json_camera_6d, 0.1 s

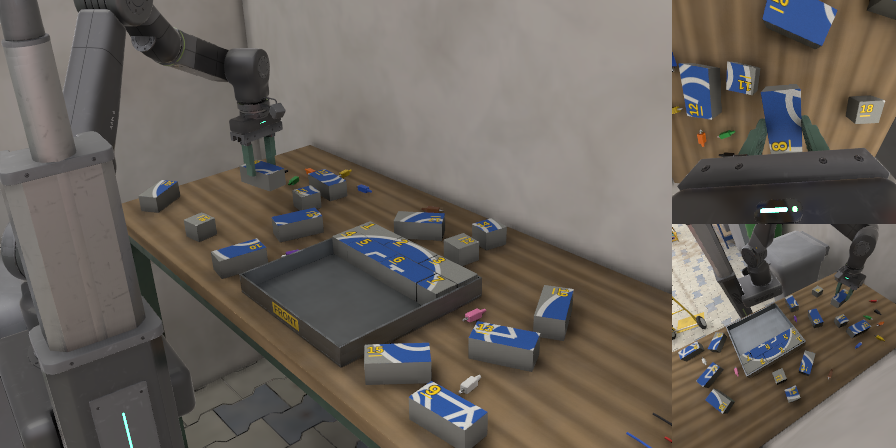R -166 -128 1665, 7 90 43, -69 36 -63, 48. Camera 1555, -7 -90 -43
{"arm": {"position": [-0.166, -0.128, 1.665], "rotation": [0.720, 0.252, -0.647, -0.690, 0.359, -0.629], "gripper": 0.048}}

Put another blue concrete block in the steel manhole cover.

{"arm": {"position": [-0.140, -0.109, 1.616], "rotation": [0.697, 0.263, -0.667, -0.713, 0.350, -0.608], "gripper": 0.038}}
